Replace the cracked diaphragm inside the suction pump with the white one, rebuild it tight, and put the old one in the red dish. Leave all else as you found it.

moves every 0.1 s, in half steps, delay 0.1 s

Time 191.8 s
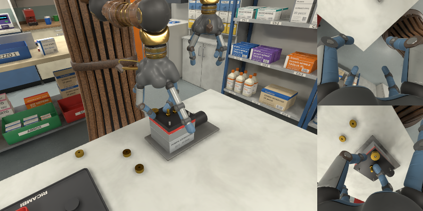C532 R496584380500600501581500559031t500475678i646500657m500525679r356500660e440514469 L548569460500600500419500441126t500573679i573500679m500427679r427500678e535499563

R471498524e482516522
R480498502
R490502495t500501500
hold
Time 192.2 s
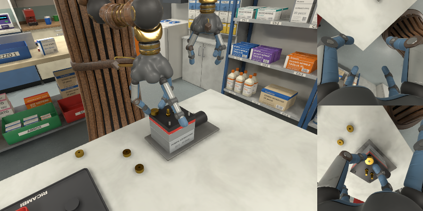C532 R492584383500600500581500559031t500474679i646500657m500525679r356500660e438516472 L547569461500600500419500441126t500573679i573500679m500427679r427500678e535499564

hold
hold
hold
hold
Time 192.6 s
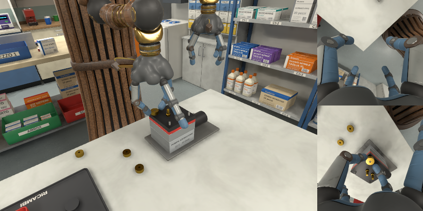C532 R492584383500600500581500559030t500475679i646500657m500525679r356500660e437516472 L548569460500600500419500441126t500573679i573500679m500427679r427500678e535499564

R496498501
hold
hold
hold
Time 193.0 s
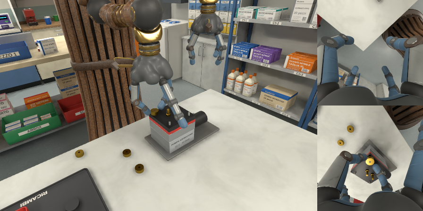C532 R492584383500600500581500559030t500475679i646500657m500525679r356500660e437516472 L548569460500600500419500441126t500573679i573500679m500427679r427500678e535499563

hold
R475498515
R458498517
R484498477
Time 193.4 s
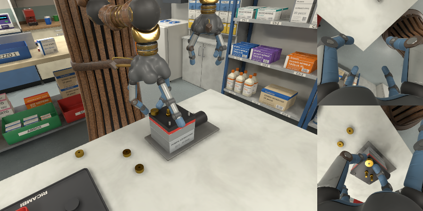C532 R488584385500600500581500559030t500475679i646500657m500525679r356500660e434519474 L548569460500600500419500441126t500573679i573500679m500427679r427500678e535499563

R527500437e546464441
R551500458e549460455
R546502506e524480497
R509500560m497497499e485512546
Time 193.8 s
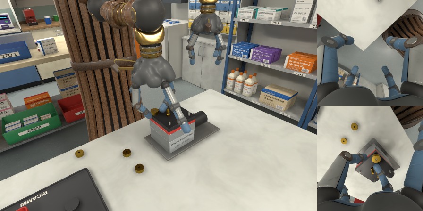C532 R495584378500600501581499559032t500475679i646500657m501526679r356500660e440514466 L548569460500600500419500441126t500573679i573500679m500427679r427500678e535499564

R467496582m500499500e455534569
R447496549
R456500497
R493502442
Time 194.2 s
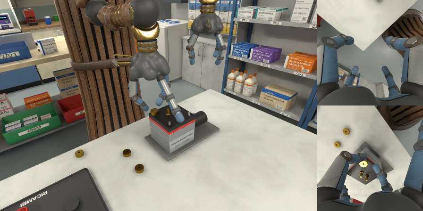C532 R488584387500600499581500559031t500475679i646500657m500525679r356500660e433520476 L547569461500600500419500441126t500573679i573500679m500427679r427500678e535499564

R533502421e555460430
R549500455e549462455
R538502506m495498499e520484498
R502498561m498499499e483514546
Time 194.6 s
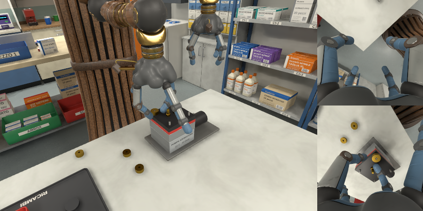C532 R496585379500600501581500559031t500475679i646500657m501525679r356500659e441513467 L548569460500600500419500441126t500573679i573500679m500427679r427500678e535499563

R463494583m499500500e452534569
R446496547e457530539
R455502498
R486504464
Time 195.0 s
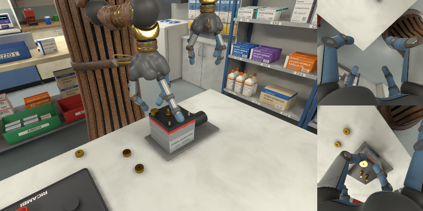C532 R489583388500600499581500559031t500474679i646500657m500525679r356500659e433519477 L547569461500600500419500441126t500573679i573500679m500427679r427500678e535499564

R516506458
R524506478
R514504501
R504500510m498498499
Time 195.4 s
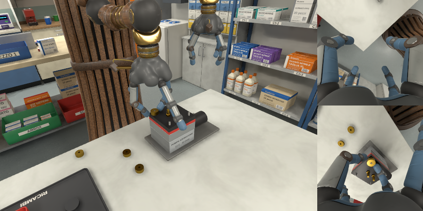C532 R492585382500600501581500559031t500475679i646500657m501526679r356500659e437517471 L548569460500600500419500441126t500573679i573500679m500427679r427500678e535499563

hold
hold
hold
hold
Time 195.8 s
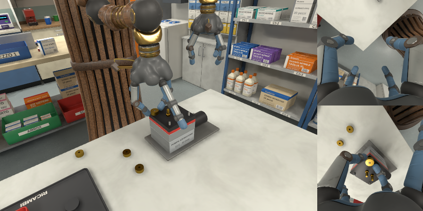C532 R492585383500600500581500559031t500475679i646500657m500525679r356500659e436517471 L547569460500600500419500441126t500573679i573500679m500427679r427500678e535499564

hold
R500498500
R500498500
hold
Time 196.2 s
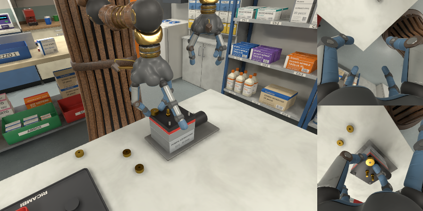C532 R492585383500600500581500559031t500475679i646500657m500525679r356500659e436517471 L548569460500600500419500441126t500573679i573500679m500427679r427500678e535499563

hold
R478494515
R465490521e482514525
R491494481e513492488
R529498440e548464443
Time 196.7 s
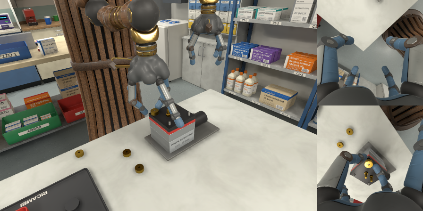C532 R489584385500600500581500559031t500475679i646500657m500525679r356500659e434519474 L548569460500600500419500441126t500573679i573500679m500427679r427500678e535499563

R546498458
R538502506
R503498557
R463496581e456534568
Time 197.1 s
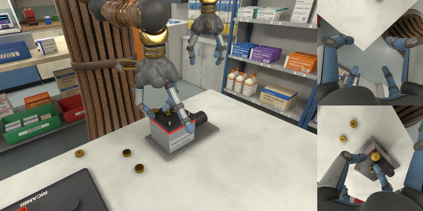C532 R497584379500600501581500559031t500475679i646500657m500526679r356500659e441513467 L548569460500600500419500441126t500573679i573500679m500427679r427500678e535499563

R448498547
R456502500
R485504463
R514504460
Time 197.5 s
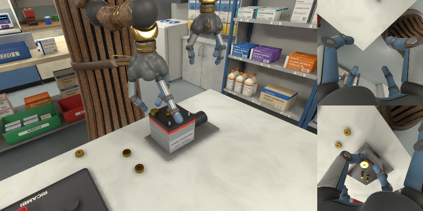C532 R488584386500600499581500559031t500475679i646500657m500525679r356500659e434519473 L547569461500600500419500441126t500573679i573500679m500427679r427500678e535499564

R524504478
R514504501
R505502509
R498498507
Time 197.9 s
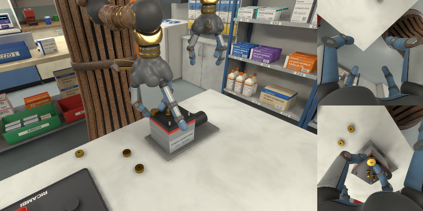C532 R492585382500600501581500559031t500475679i646500657m500526679r356500659e437517470 L548569460500600500419500441126t500573679i573500679m500427679r427500678e535499563

hold
hold
R499500501500460500500t500503500m500498500r498500498e493504493
R499498501500428500500t500508500m500492500
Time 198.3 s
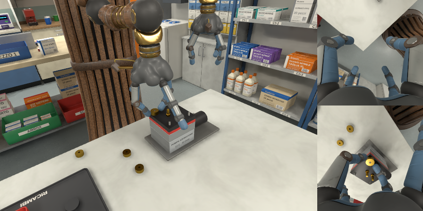C532 R492585383500600500581500559031t500475679i646500657m500525679r356500659e436517471 L547569460500600500419500441126t500573679i573500679m500427679r427500678e535499564

R496498501500448500500t500512500m500488500
R496498501500488500500t500502498i499500501m500497498
R497500503500538500500t500507493i495500504m501487491r500501500e517488509
R499502501500578500500t500515488i493500506m501476482r504500503
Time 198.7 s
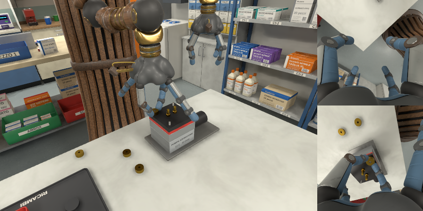C532 R492585382500600500560500580022t500480679i646500658m500521680r357500660e435518469 L547569460500600500419500441126t500573679i573500679m500427679r427500678e535499564

R499498501500596500500t500519488i492500506m500471480r507500506e536470521
R497496503500592500500i492500506m496473482r508500506
R497496503499556499500t500519489i492500506m492473482r506500504
R499494501i492500505r505500503
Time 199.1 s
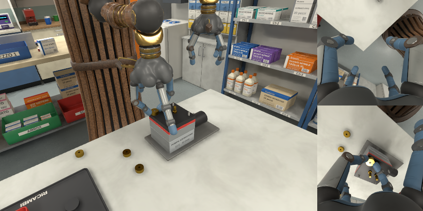C532 R492586383500600500596500527018t500481677i636500665m506519677r366500667e440514473 L548569460500600500419500441126t500573679i573500679m500427679r427500678e535499564

R499494501500502500500i492500505m490474483r506500504
R499496501i492500505r508500505
Rt500514492i495500503m493480488r505500503
R499496501t500505498i501500499m498493497r499500499
